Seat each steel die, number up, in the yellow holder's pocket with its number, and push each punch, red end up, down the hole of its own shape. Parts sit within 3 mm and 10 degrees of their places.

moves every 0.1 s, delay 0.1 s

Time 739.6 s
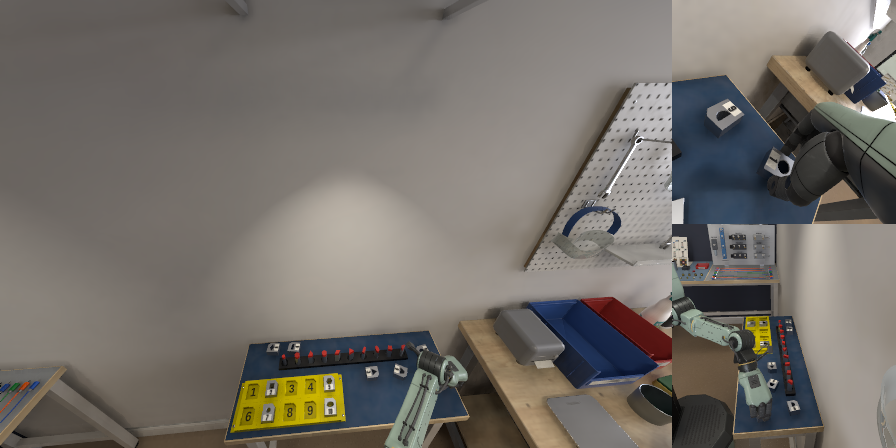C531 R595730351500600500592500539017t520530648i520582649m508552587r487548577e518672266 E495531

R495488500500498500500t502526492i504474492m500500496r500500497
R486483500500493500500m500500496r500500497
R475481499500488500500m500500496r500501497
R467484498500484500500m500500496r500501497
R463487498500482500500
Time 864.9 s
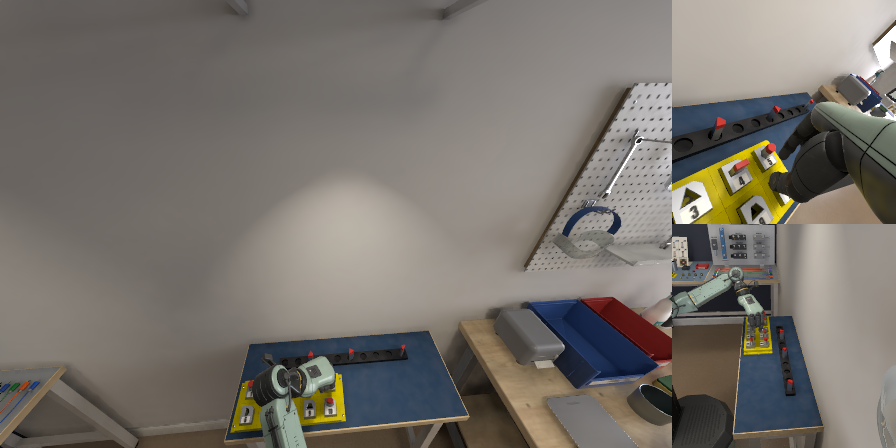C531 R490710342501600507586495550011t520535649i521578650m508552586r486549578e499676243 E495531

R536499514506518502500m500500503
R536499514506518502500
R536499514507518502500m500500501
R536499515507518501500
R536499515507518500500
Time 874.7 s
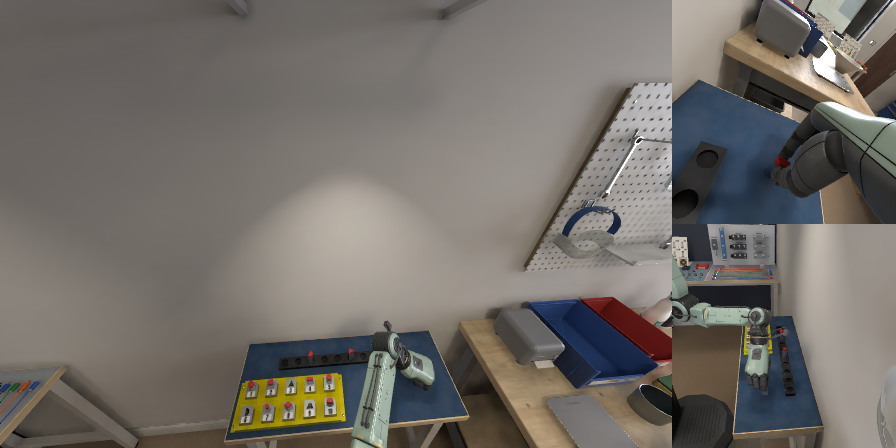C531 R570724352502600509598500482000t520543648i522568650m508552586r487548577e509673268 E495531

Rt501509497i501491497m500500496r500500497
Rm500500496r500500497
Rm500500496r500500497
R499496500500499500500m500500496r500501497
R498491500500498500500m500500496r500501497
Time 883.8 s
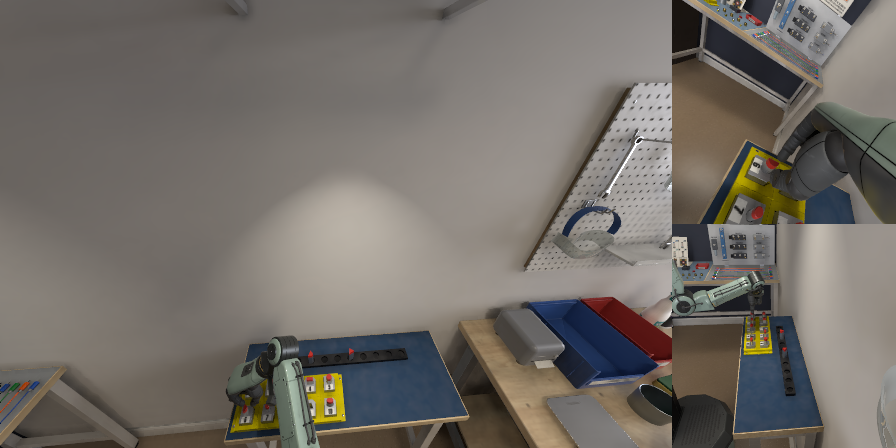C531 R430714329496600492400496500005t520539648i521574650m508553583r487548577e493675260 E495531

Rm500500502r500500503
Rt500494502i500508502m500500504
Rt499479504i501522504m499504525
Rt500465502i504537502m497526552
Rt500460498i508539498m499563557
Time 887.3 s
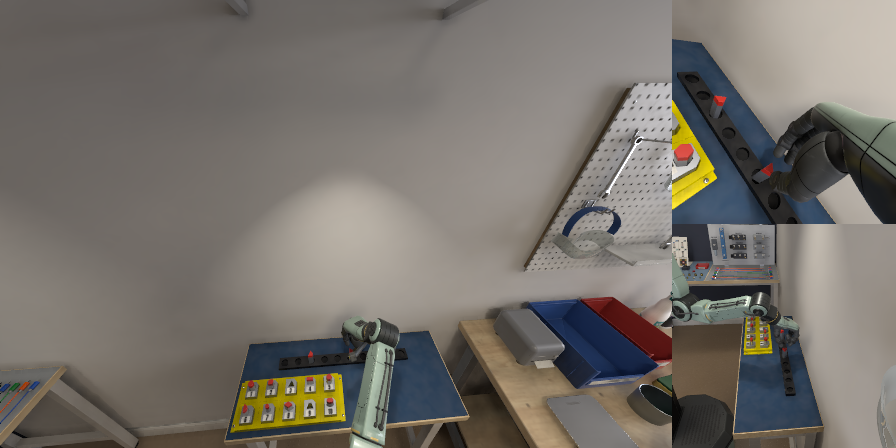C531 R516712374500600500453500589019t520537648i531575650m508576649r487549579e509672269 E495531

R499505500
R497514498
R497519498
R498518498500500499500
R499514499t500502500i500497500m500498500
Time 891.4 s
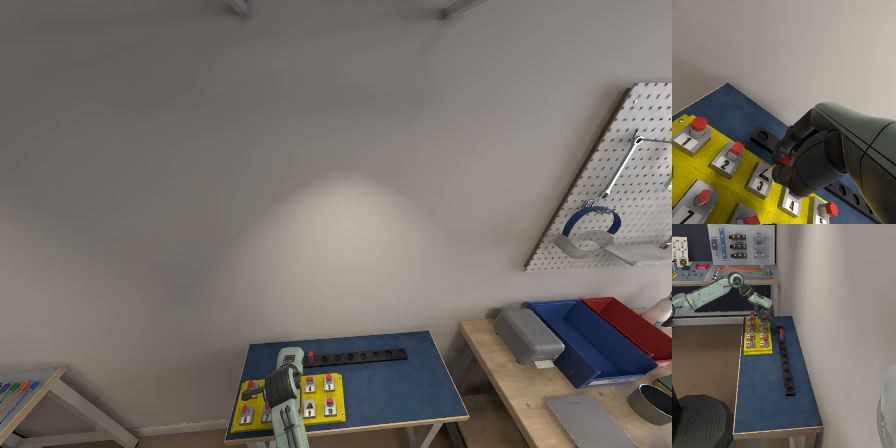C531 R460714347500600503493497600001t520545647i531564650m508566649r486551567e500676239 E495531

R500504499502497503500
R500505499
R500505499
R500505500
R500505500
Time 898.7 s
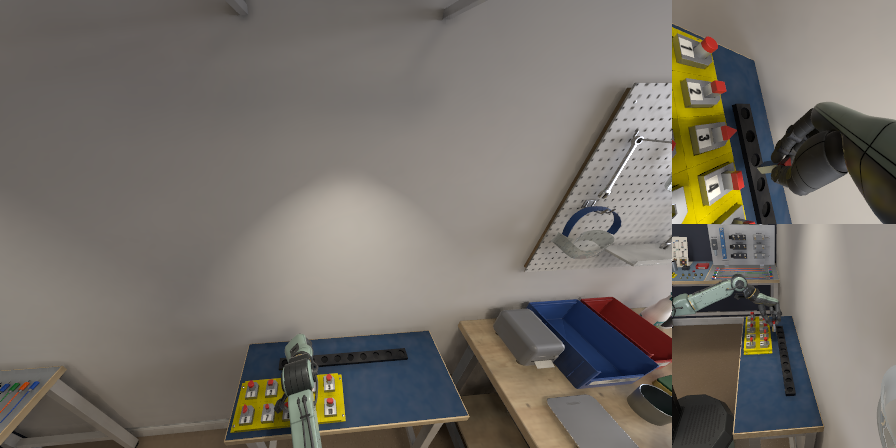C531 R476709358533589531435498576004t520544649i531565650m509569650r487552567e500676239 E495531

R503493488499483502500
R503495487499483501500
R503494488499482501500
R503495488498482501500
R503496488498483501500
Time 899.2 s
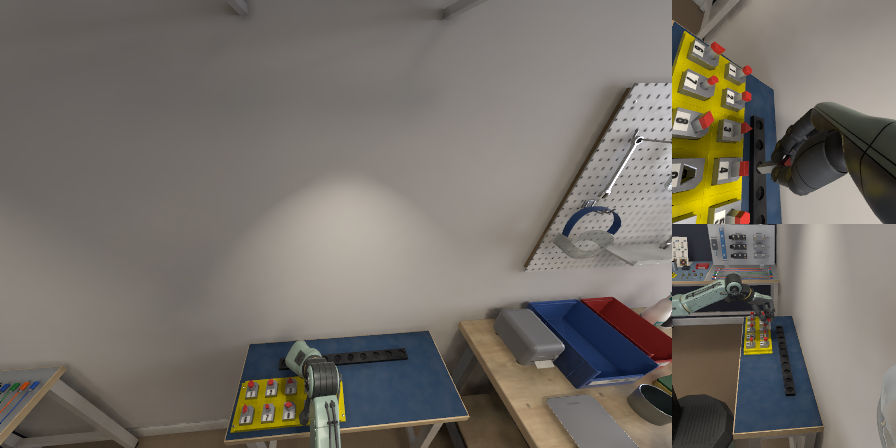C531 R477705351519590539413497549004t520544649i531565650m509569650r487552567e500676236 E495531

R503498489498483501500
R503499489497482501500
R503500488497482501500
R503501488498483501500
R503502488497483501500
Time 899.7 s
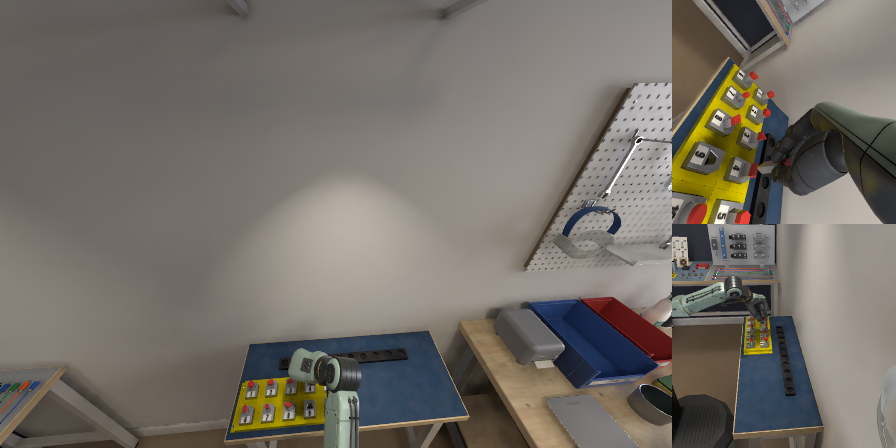C531 R478704345504591541402496518004t520544649i531565650m509569650r487552567e499676239 E495531

R503503488497482500500
R503505489497482500500
R503506489497483500500
R503507489497483500500
R503507489497483499500
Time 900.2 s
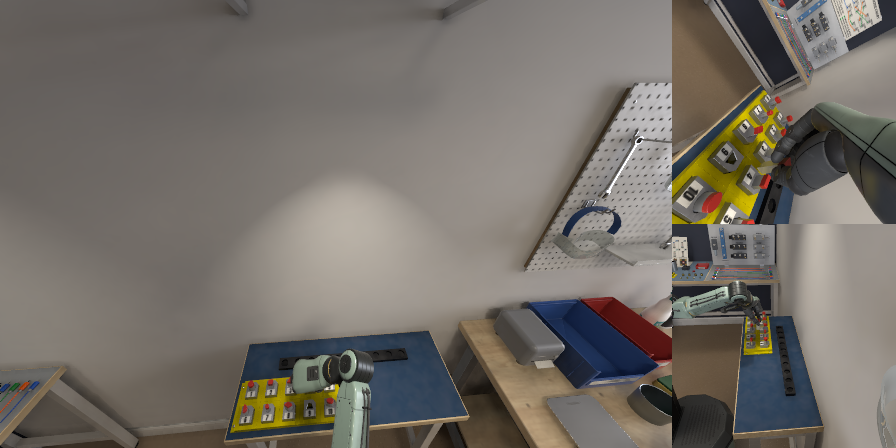C531 R478707338490592537401495484004t520544649i531565650m509569650r487552567e500676245 E495531

R503508489497482499500
R503509489497482499500
R502509490497484499500
R502509492497487499500
R501508494498491500500
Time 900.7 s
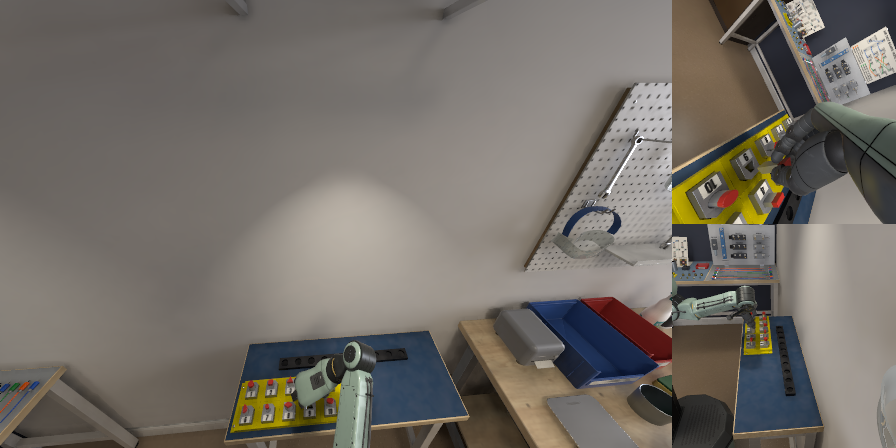C531 R479712332481594528411495455004t520544649i531565650m509569650r487552567e501676252 E495531

R500506497499494500500
R500503499
hold
hold
hold
R500501499500500499500
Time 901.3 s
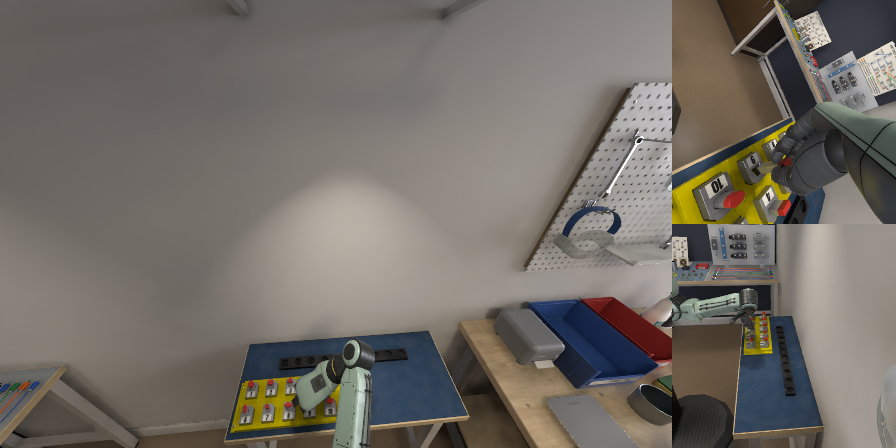C531 R479713331479594526414495450004t520544649i531565650m509569650r487552567e501676253 E495531

R500503499502499498500
R500505499503499498500
R500505499
R500505499
R500505500
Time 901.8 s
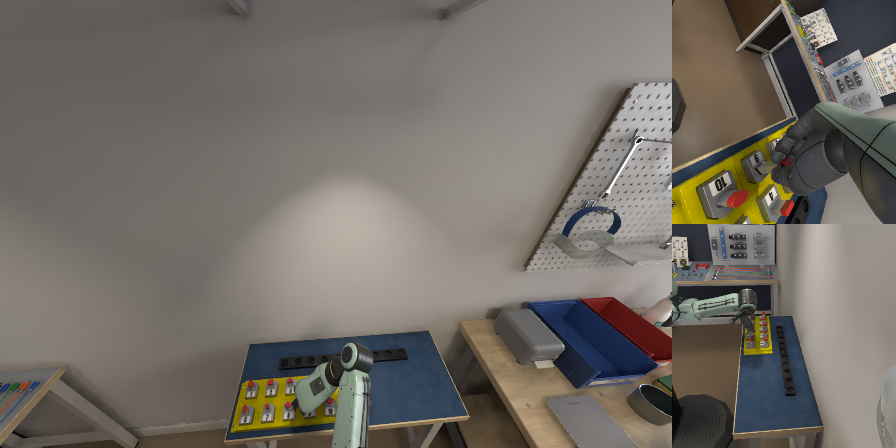C531 R479716331481594529414498449004t520544649i531565650m509569650r487552567e501676251 E495531

R500505500
R500505500
R500506499
R500506499
R501505500
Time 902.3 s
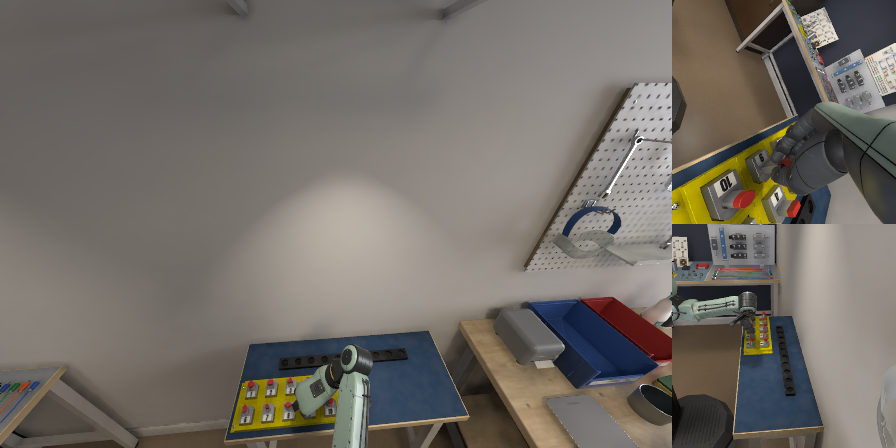C531 R479719331481594529414498449004t520544649i531565650m509569650r487552567e501676250 E495531

R501505500
R500505500
R500505500
R500505500
R500504500
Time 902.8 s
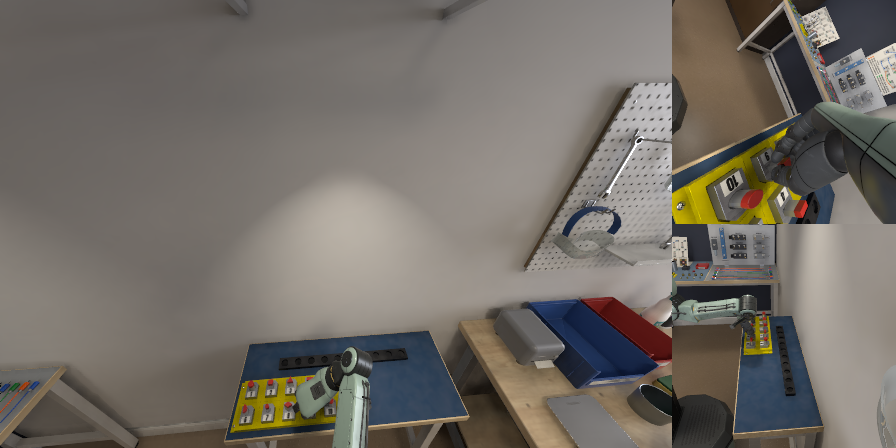C531 R480722331481594528414498449004t520544649i531565650m509569650r487552567e501676250 E495531

hold
hold
Rt499508498i499499500m499494498
R500499500t500503499i500499500m500498499
Rt500499500i500501500m500501500
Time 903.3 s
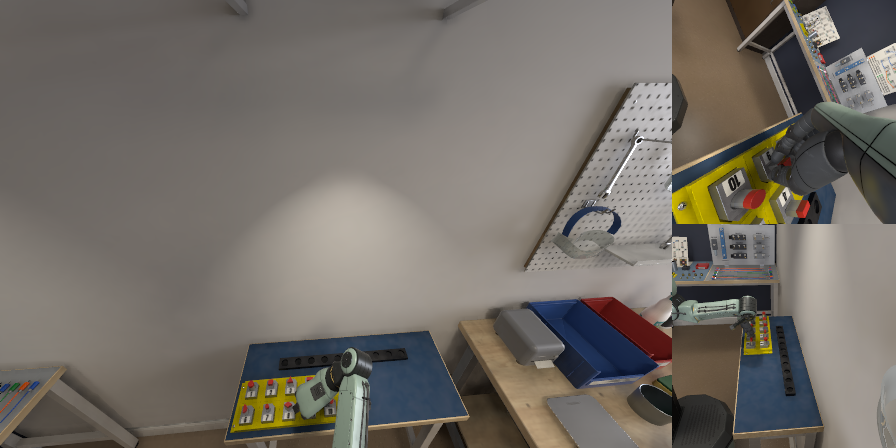C531 R479723331481594529414498449004t520544649i531565650m508569651r487552567e501676250 E495531

R500499500
Rt500499500i500501500m500501500
R500498500t500499500i500501500
R500494500t500497500i500503500m500503500
R500489500t500494500i500509500m500506499r500499504
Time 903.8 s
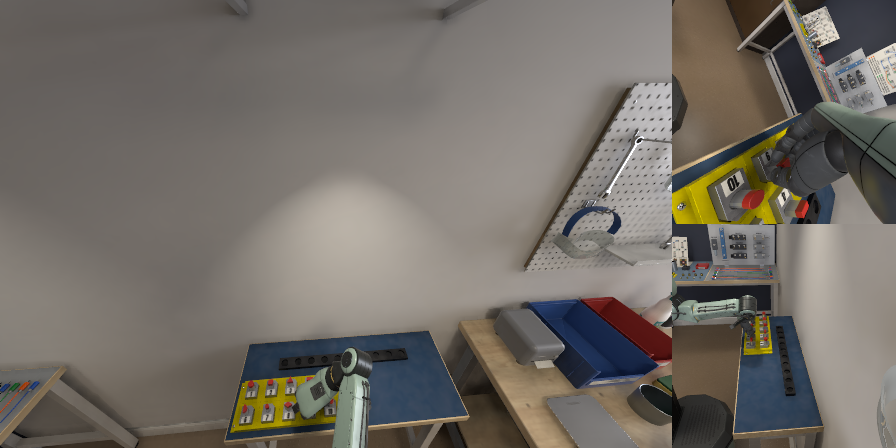C531 R479722331481594529414498449008t520541649i531567650m508571651r487552567e501676250 E495531

R499484500501503499500t500496500i500507500m500505499r500499506
R498482499501507499500t500501500i500502500m500499499r500499506
R497482497501512499500t500499500i500502500m500501500r500499506
R497483496501516499500t500496500i500505500m500504500r500499506
R498481496499517499500t500491500i500509500m500508500r500498505
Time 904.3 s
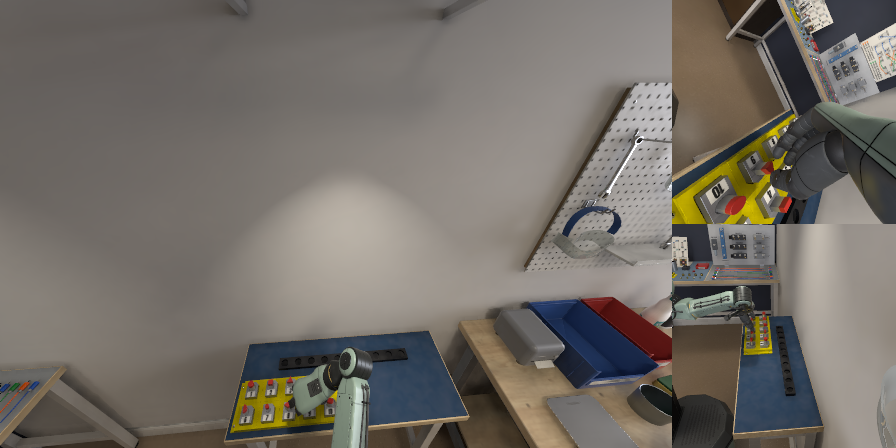C531 R479712330488594533406501465019t519537649i531575650m508576650r487550576e500676244 E495531

R499479497497517499500t500489500i500511500m500510500r500499503
R500477497496516500500t500489500i500511500m500511500
R500477497496516501500t500489500i500511500m500511500r500500501
R501479497496515501500t500489500i499510500m500510500
R501481497496512500500t500493500
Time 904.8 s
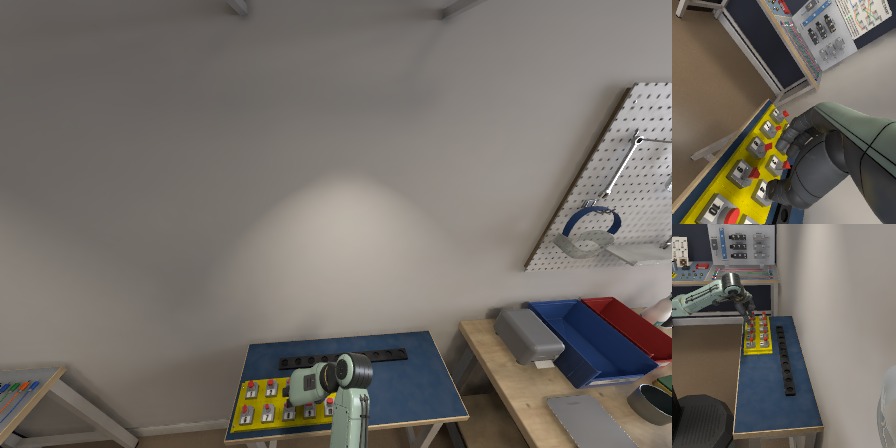C531 R479700328498596528400500495052t519520649i531592650m508592650r487548580e499676240 E495531

R501486498496508500500i500504500
R501492499497505501500
R501497500
R500499500
hold
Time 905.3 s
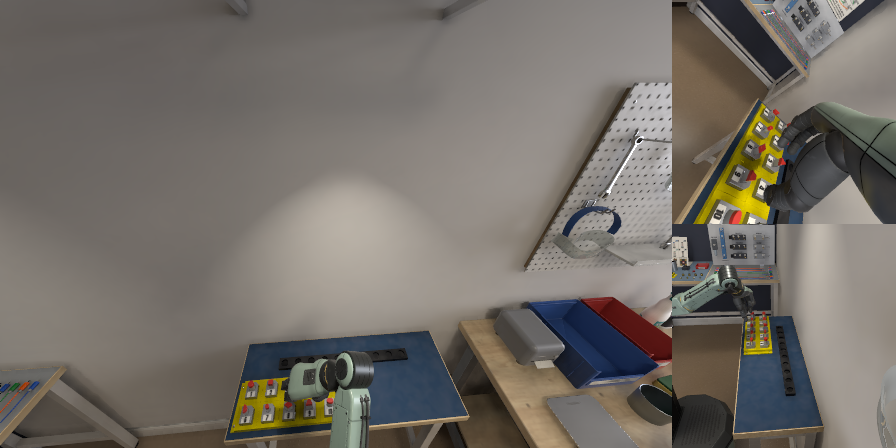C531 R480695327500597524400499504059t519517649i531596650m508595650r487548580e499676241 E495531

hold
hold
hold
hold
hold
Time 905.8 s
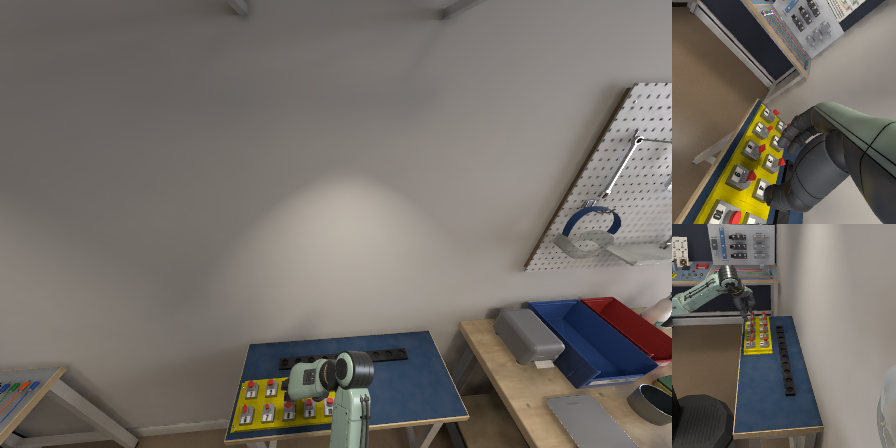C531 R480695327500597524400499504059t519517649i531596650m508595650r487548580e499676241 E495531

hold
hold
hold
hold
hold
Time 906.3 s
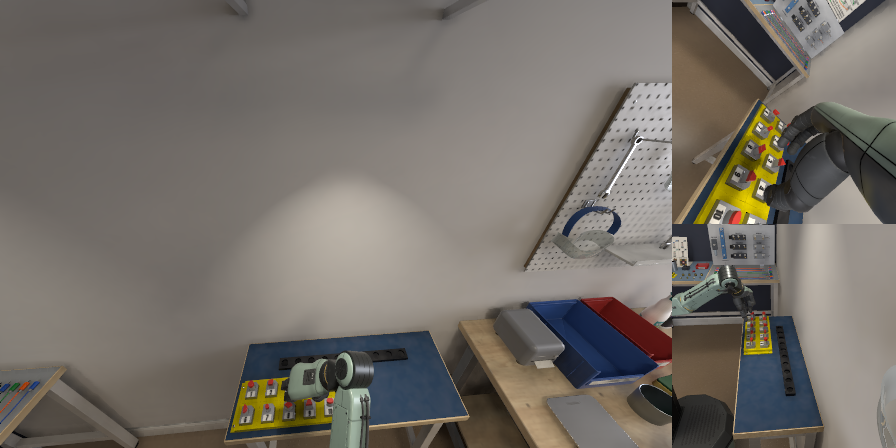C531 R480695327500597524400499504059t519517649i531596650m508595650r487548580e499676241 E495531

done
